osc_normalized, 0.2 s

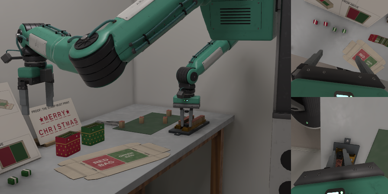R 310 -346 44, 0 0 -100, 99 14 0, 23. L 593 303 234, 0 0 -100, 0 -100 0, 110. Base. Camera -117 1284 486, 35 -92 -19, -94 -35 -1

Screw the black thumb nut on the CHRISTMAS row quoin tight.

[0.023, 0.001, 0.000, 0.000, 0.000, -0.695, 0.69, 0.000, 0.000, 0.000, 0.000, 0.000, 0.000, -1.00, 0.000, 0.000, 0.000]
